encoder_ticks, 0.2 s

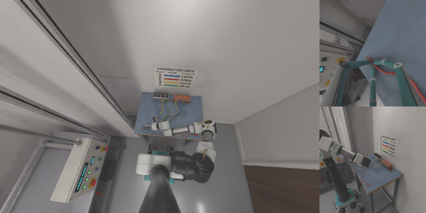R joints 55 29 -113 115 21 -26 -152, 330 196 16, 3 74 -67, -3 -67 -74, 9, tips 0 -14 199, 8 5 200, -8 5 199. Torso joints 506. Base. Camera 38 0 1151, 44 4 -89, 9 -100 0
2671,2380,762,3355,2285,1747,319,9,0,-14,199,8,5,200,-8,5,199,506,0,0,2048

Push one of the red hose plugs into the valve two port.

2672,2381,762,3358,2286,1746,320,0,0,-14,199,-1,5,197,2,4,196,506,0,0,2048
